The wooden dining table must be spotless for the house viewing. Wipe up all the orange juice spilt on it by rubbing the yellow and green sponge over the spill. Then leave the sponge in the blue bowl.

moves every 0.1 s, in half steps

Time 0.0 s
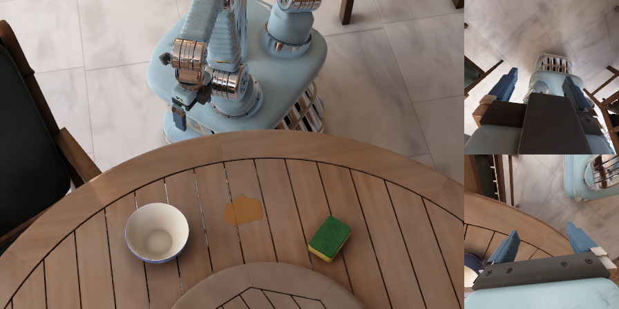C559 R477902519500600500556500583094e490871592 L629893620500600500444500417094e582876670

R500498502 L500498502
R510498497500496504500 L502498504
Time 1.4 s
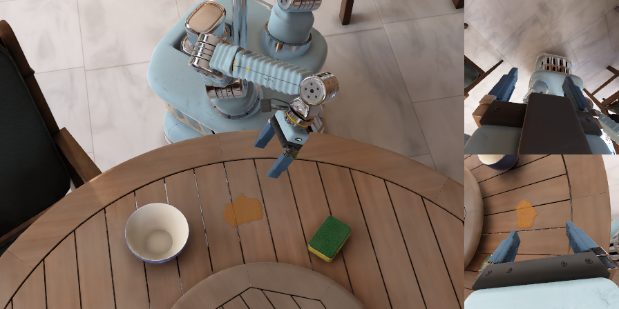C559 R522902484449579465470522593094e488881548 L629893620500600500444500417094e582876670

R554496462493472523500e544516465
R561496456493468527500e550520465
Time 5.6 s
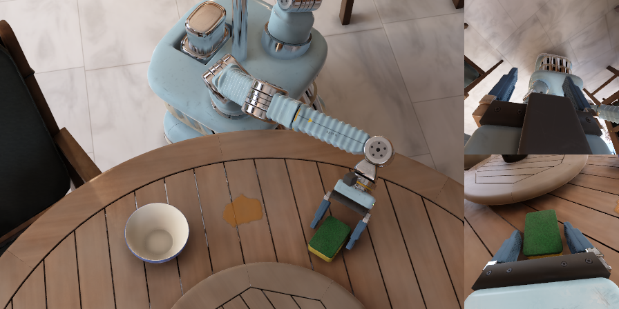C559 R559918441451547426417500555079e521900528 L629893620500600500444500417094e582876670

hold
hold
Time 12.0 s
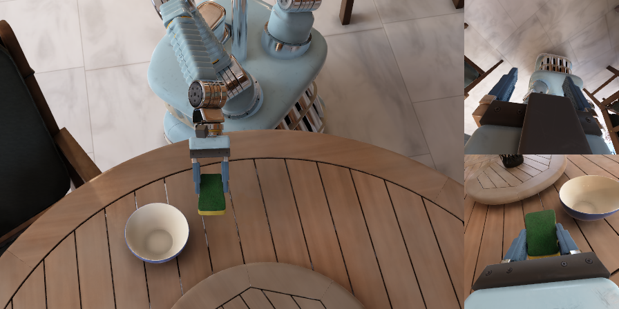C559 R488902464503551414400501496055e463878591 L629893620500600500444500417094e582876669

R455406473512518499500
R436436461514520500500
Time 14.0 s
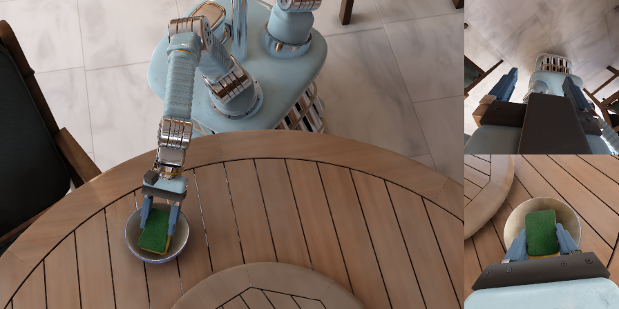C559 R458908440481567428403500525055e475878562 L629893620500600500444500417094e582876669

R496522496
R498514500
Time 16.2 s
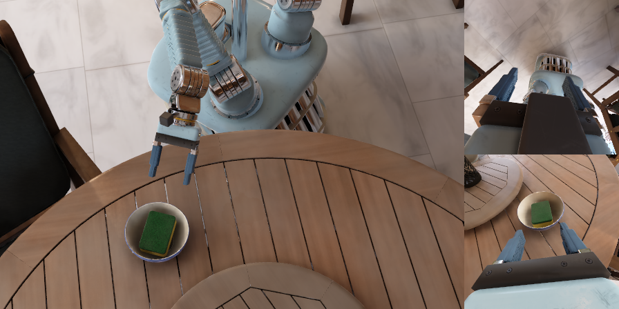C559 R465893467479557420403500526072e465877590 L629893620500600500444500417094e582876670

R508486537
hold
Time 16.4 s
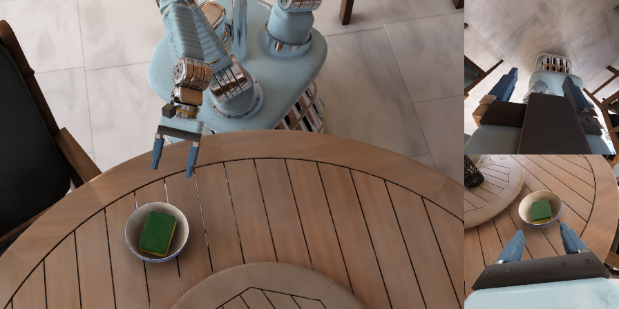C559 R465892471479556420403500526072e464877594 L629893620500600500444500417094e582876669

R499496506500500500500
R500498502
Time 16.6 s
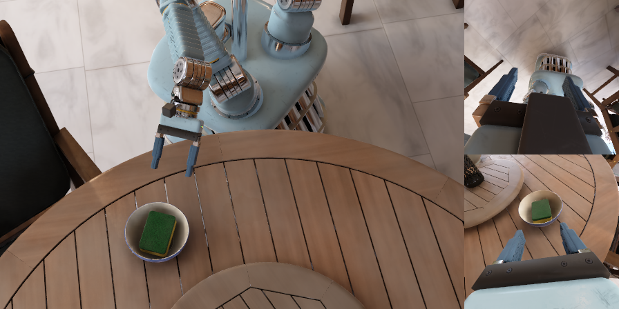C559 R465892471479556420403500526072e464877594 L629893620500600500444500417094e582876670

hold
hold
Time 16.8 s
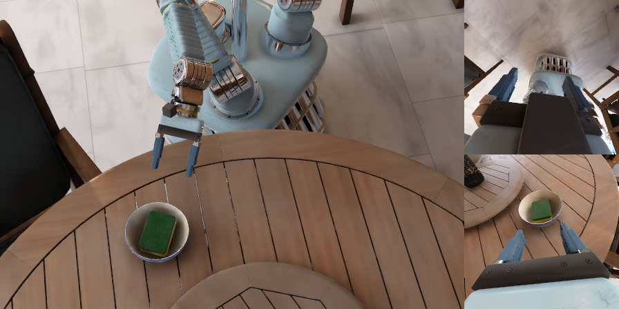C559 R466892471479556420403500526072e464877594 L629893620500600500444500417094e582876670

hold
hold
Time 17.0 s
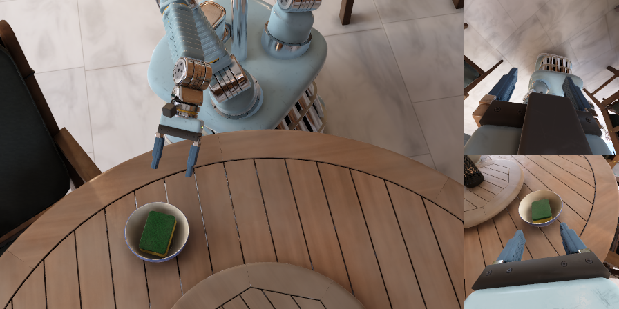C559 R466892471479556420403500526072e464877594 L629893620500600500444500417094e582876670

hold
hold
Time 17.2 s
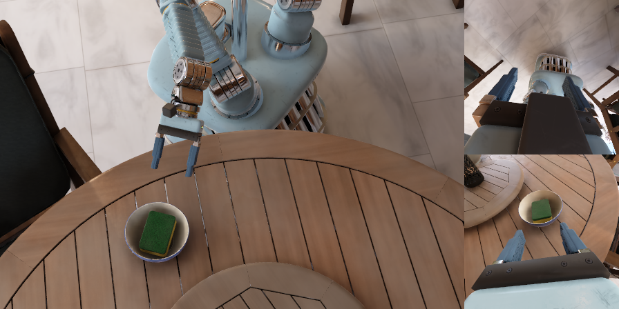C559 R466892471479556420403500526072e464877594 L629893620500600500444500417094e582876670

hold
hold
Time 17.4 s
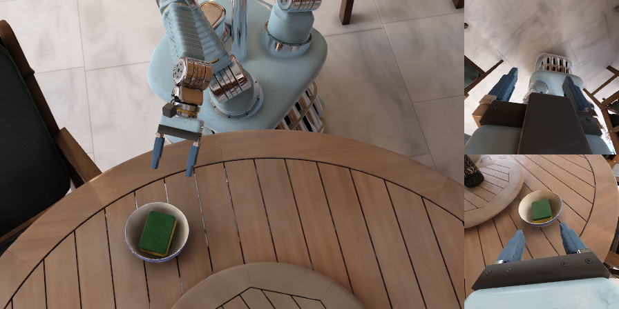C559 R466892471479556420403500526072e464877594 L629893620500600500444500417094e582876670

hold
hold
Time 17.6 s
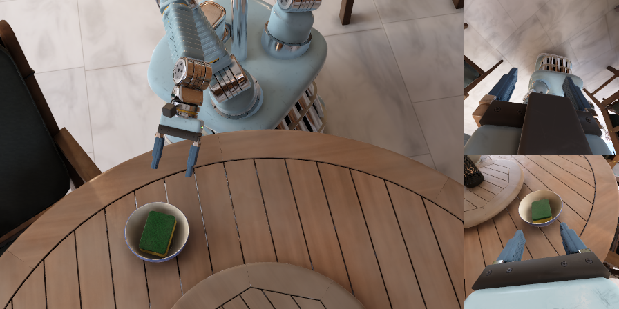C559 R466892471479556420403500526072e464877594 L629893620500600500444500417094e582876670

hold
hold
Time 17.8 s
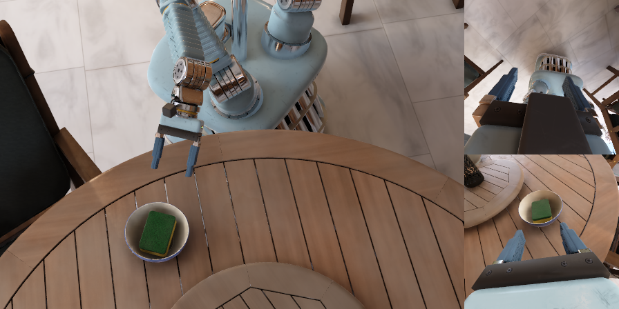C559 R466892471479556420403500526072e464877594 L629893620500600500444500417094e582876670

done
